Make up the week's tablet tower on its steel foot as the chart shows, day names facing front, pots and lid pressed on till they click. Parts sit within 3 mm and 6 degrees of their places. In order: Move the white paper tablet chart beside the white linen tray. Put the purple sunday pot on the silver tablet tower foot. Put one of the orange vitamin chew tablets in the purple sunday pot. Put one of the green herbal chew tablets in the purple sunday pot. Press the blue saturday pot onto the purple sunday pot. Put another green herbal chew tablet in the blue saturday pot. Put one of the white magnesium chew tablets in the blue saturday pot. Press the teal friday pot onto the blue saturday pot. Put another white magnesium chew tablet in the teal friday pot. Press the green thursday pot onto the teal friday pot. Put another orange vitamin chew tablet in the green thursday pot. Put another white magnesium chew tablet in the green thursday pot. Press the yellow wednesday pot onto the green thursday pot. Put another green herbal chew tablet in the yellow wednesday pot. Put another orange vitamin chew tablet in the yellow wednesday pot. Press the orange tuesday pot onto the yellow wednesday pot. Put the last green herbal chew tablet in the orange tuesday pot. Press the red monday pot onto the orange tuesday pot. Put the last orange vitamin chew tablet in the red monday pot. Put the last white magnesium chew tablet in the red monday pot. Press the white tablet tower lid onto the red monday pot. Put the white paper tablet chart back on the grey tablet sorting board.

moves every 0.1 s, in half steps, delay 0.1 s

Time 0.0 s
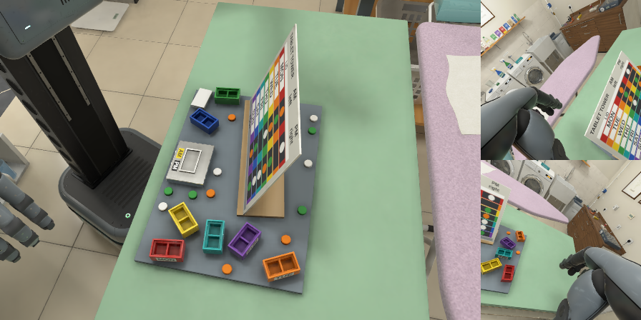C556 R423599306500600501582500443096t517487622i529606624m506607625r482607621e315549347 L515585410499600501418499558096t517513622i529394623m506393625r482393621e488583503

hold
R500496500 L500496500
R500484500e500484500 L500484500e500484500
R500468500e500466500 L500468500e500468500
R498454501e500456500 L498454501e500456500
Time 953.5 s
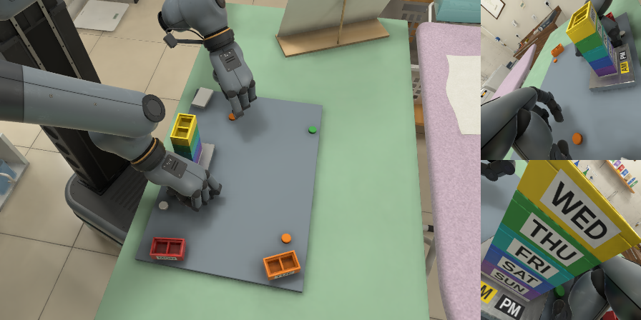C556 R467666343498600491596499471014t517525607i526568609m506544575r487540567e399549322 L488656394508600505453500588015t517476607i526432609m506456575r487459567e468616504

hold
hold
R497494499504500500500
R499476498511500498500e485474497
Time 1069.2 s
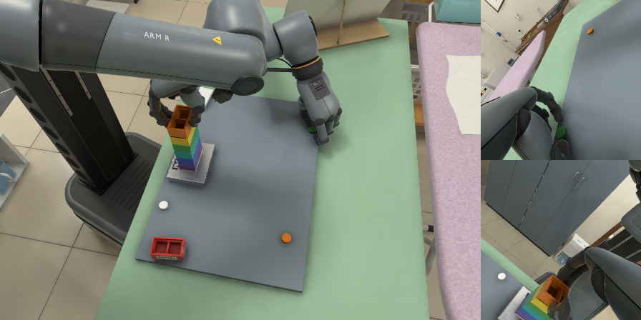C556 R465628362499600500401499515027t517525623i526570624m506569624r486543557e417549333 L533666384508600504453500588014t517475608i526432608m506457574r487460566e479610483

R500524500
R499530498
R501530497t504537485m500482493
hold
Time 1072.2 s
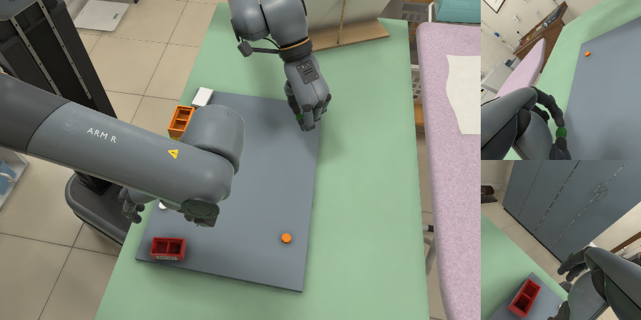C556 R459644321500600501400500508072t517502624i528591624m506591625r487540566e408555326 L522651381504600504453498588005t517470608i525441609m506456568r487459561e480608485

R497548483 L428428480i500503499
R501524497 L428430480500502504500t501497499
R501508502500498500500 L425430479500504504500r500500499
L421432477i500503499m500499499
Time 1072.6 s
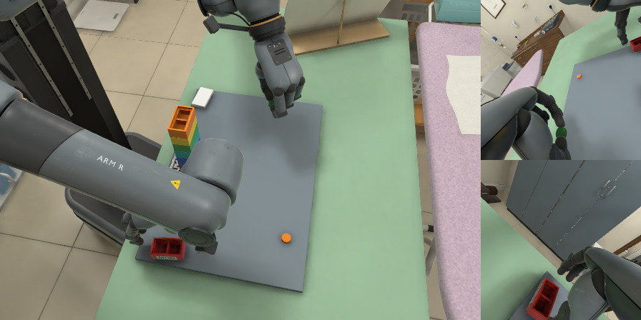C556 R458652317500600500400500507072t517502624i528591624m506591625r487540566e410562327 L507635377502600504455497589005t517470608i525441609m506456568r487459561e482606484

L419436476501502502500t500496499
L417442477501504502500
L414448476
L411458476501504502500
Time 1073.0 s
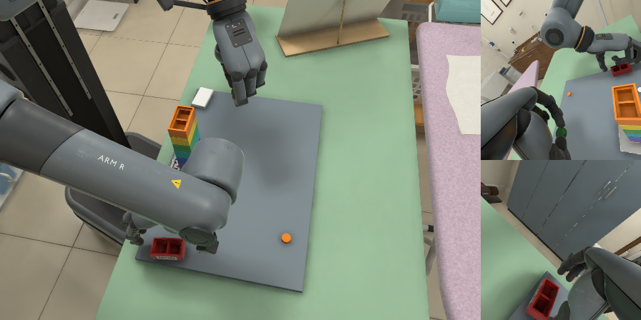C556 R458652317500600500400500506072t517502624i528591624m506591625r487540566e410562327 L489622372501600504458497591005t517469608i525441609m506455567r487459560e483605478

L411470476
L422498478500502500500
L441522483500502500500
L467536491
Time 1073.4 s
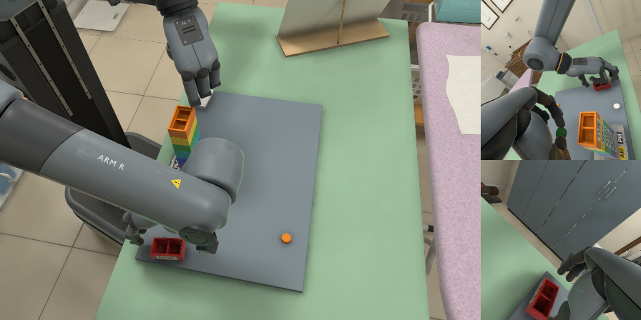C556 R458652317500600500400500506072t517502624i528591624m506591625r487540566e410562327 L471618367501600504459497591004t517469608i525441609m506455567r487459560e481606469

L486536496
L497524499
hold
hold
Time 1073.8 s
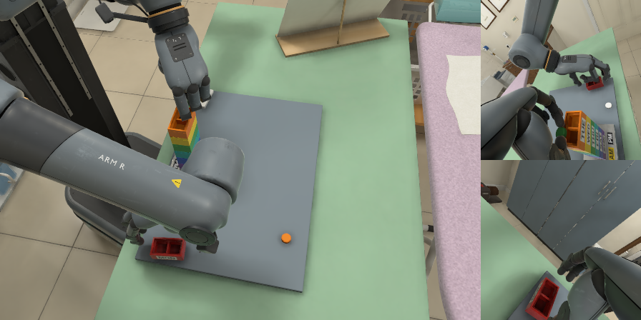C556 R458652318500600500400500506072t517502624i528591624m506591625r487540566e410562327 L468624366501600504459496591004t517469608i525441609m506455567r487459560e479608468

hold
R502514492 L496504500
R504526484499500498500 L493508500
R503530485 L495512499
R500528493 L496514498t501497499i500504498
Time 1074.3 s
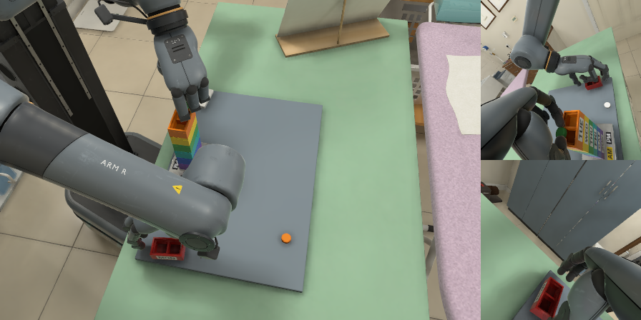C556 R459655316500600500400500506072t517502624i528591624m506591625r487540566e411564328 L467625366501600504460496591004t517469608i525441609m506455567r487459560e478609468

R501522497 L497512499
R500514500 L498508501
R500508500
hold
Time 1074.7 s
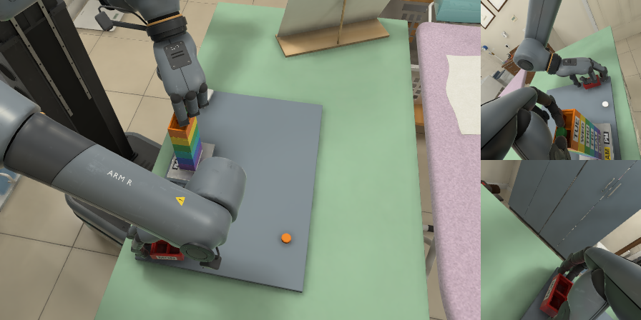C556 R459660315500600500400500506072t517502624i528591624m506591625r487540566e412568329 L467628366501600504460496591004t517469608i525441609m506455567r487459560e478610469

hold
hold
Rt500504500i499494500m500495500 Lt501499500i500502499
R498500501 Lt499500500i500501500
Rt500504500i499494500m500495500 Lt500501500i500499500
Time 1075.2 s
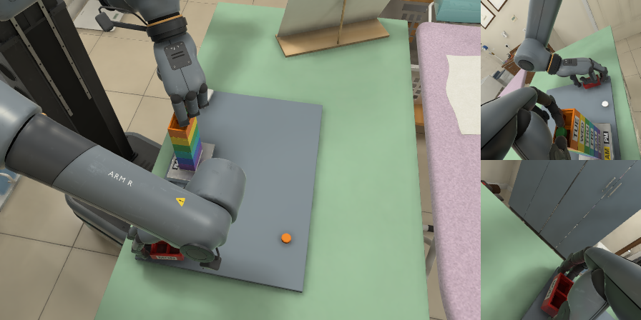C556 R459660315500600500400500506070t517503624i528590625m506590625r487540566e412568329 L467628366501600504460496591005t517469608i525441609m506455567r487459560e478610469

Rt500504500i499494500m500495500 Lt500502500i500498500
Rt500504500i499494500m500495500 Lt500502500i500497500
Rt500504500i499495500m500495500 Lt500503500i500497500
Rt500504500i500495500m500495500 Lt500505501i500493500m500501503r500501503
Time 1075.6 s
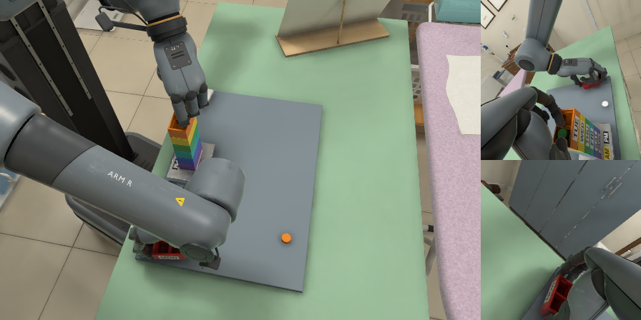C556 R459660315500600500400500506058t517508624i527582625m506583625r487540566e412568329 L467628366501600504460496591008t517471608i525439609m506455567r487459560e478610469

Rt500499500i500500501m500495500 Lt501504500m500501505r500501505
Rt500503500i500499500m500499500 Lm500500505r500501505
Rt500506500i500498500r500500497 Lm500500504
Rt500507500 Lm500500503r500500502
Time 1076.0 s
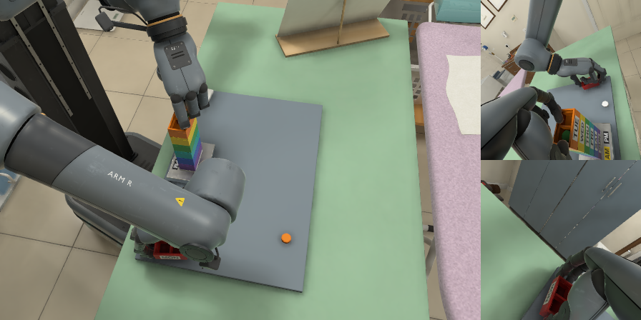C556 R459660315500600500400500506056t517507624i527580625m506580625r487540566e412568329 L467628366501600504460496591015t517476608i526432609m506456572r487460564e478610469

Ri500497500m500498500r500500497
Rt501509499i500495499m500495499r500500497 L500498500r500500501
R500494500t502522497i499489498m500489497 L500492500
R500486500t503535493i499482497m500483495r500501498 L501484502498500501500
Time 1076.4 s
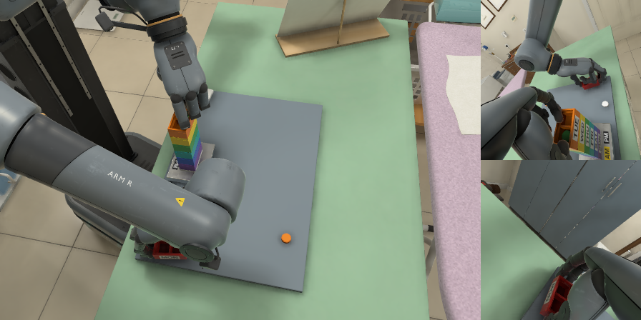C556 R459660315500600500400500506054t517509624i527580625m506581625r487540563e412568329 L467628366501600504460496591015t517476608i526432609m506456575r487460566e478610469

R501476502t503540490i498480496m500481494r500501498 L500472507496502500500
R500468504500504500500t504541490i498478496m500480495r500500497 L500466516497506499500
R501452509500516500500r500501497 L501470537498514501500
R503438512502530499500e489466490 L504482558498524501500e512494565
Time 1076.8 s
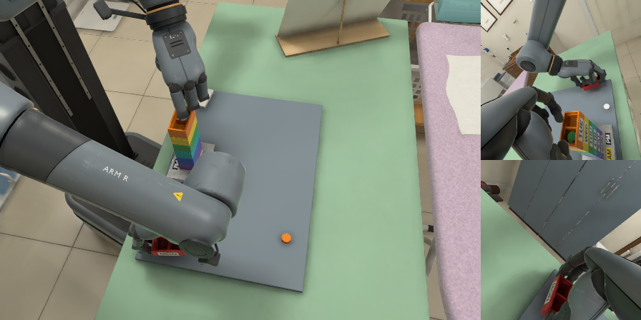C556 R459656315501600500400501507051t516511623i526579624m506580624r487541560e411565328 L467623367501600502461498592015t517476608i526432609m506456575r487460566e479609470

R503432521502544499500t505541489 L504508579498534501500e507498598
R506428529501554502500 L506532589498538501500
R507430535501558502500m500480494r500501499 L506552589498540501500
R508434542503560501500 L506562585500542500500
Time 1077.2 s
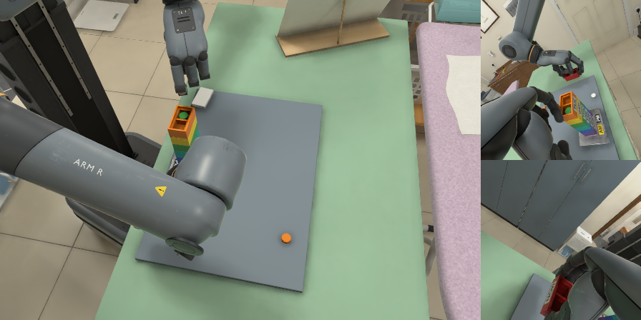C556 R460642319501600500407501537051t516511624i526578625m506579625r487542558e407558325 L468624383500600501483500599015t517476608i526432609m506456575r487460566e480608489

R509440546503560501500 L503568580500542500500
R511442549502560499500 L503570572501540502500
R512446556502558499500 L504574565501538502500
R512450560503558501500 L505574555500536500500
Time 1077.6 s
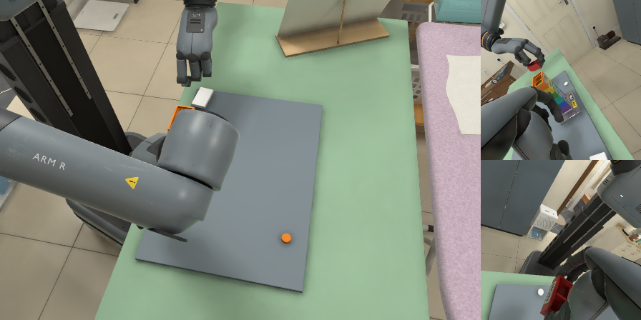C556 R462628329500600499433501574051t516511624i526579625m506579625r486543557e401553322 L469638400500600500514500599015t517476608i526432609m506456575r487460566e474605512

R513456562503560501500 L503562537500526500500
R515460565503560498500 L501544518502514499500
R515466568503558498500e462476490 L500524507
R514470571502558499500e465476492
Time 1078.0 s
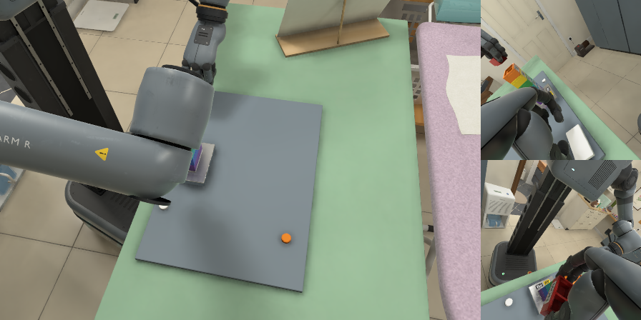C556 R465618343500600499471501596051t516511624i526579625m506579625r486543557e392549319 L469651409500600500533500594015t517476608i526432609m506456575r487460566e472601520

R515480573502558499500e469480495
R517492571503552498500
R514508555502534499500
R508520533502516499500
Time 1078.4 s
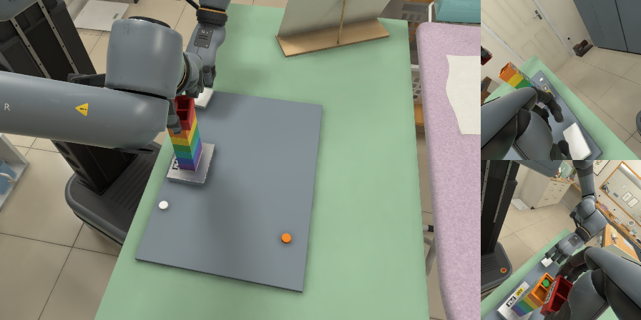C556 R468613358500600500512500599051t516511624i526579625m506579625r486543557e386544318 L469652409500600500534500594015t517476608i526432609m506456575r487460566e472602520

R504518514
hold
R498502501
hold
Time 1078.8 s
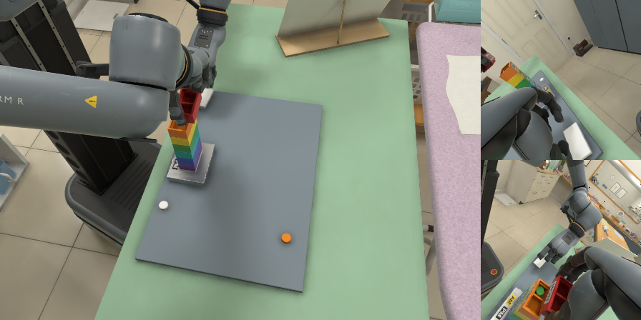C556 R469616362500600500519500598051t516511624i526579625m506579625r486543557e387545318 L469652409500600500534500594015t517476608i526432609m506456575r487460566e472602520

hold
R492502502500502500500
R484506505498504501500
R481510507498504501500
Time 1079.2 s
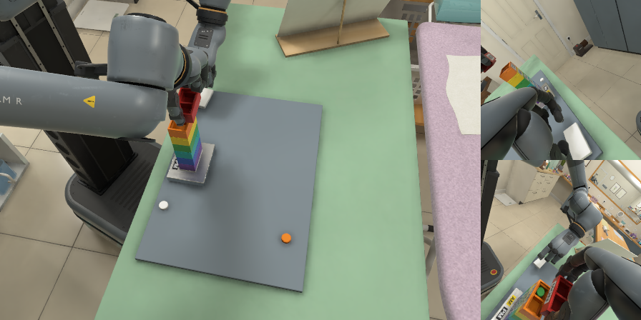C556 R468616363500600500520500598051t516511624i526579625m506579625r486543557e386545318 L469652409500600500534500594015t517476608i526432609m506456575r487460566e472602520

R482510506
R487514505501502502500
R495516503
R498518501
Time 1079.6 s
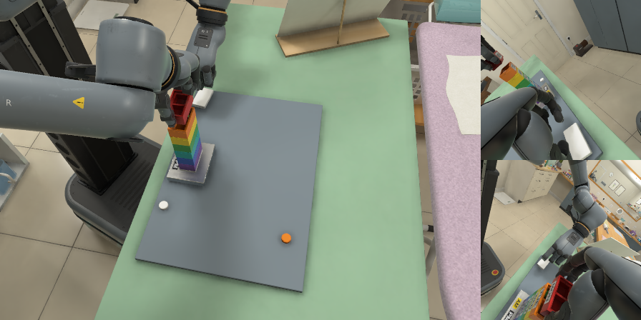C556 R465619364499600500522500598051t516511624i526579625m506579625r486543557e383545317 L469652409500600500534500594015t517476608i526432609m506456575r487460566e472602520

R500518500
R500516500
R500514500
R500516500
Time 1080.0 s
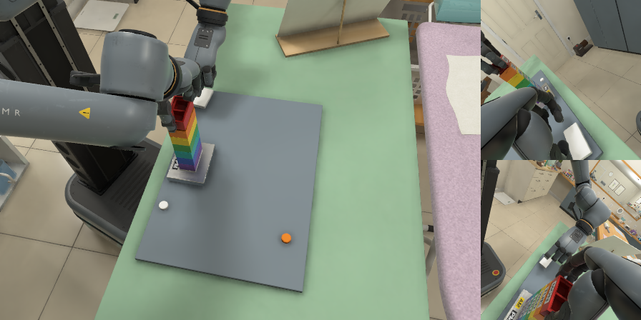C556 R464623364499600500522500598051t516511624i526579625m506579625r486543557e384547317 L469652409500600500534500594015t517476608i526432609m506456575r487460566e472602520

R498524501
R499528498t506541489
R499532498t504541490
hold
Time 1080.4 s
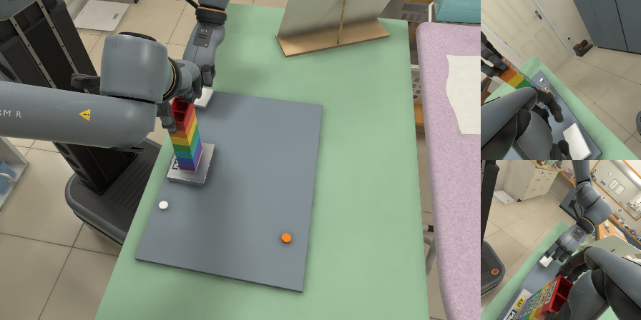C556 R464624364500600500522500597051t516510623i526578625m506579624r486543557e385547317 L469652409500600500534500594015t517476608i526432609m506456575r487460566e472602520

R498530497
R498530497501500502500
hold
R498528497
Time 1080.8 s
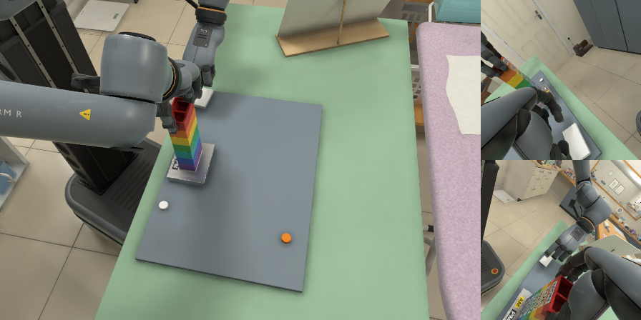C556 R465624365500600499523501597051t516510623i526578625m506579624r486543557e385547317 L469652409500600500534500594015t517476608i526432609m506456575r487460566e472602520

R499518498501500502500
R500506500500500500500
R500500500
R500498500
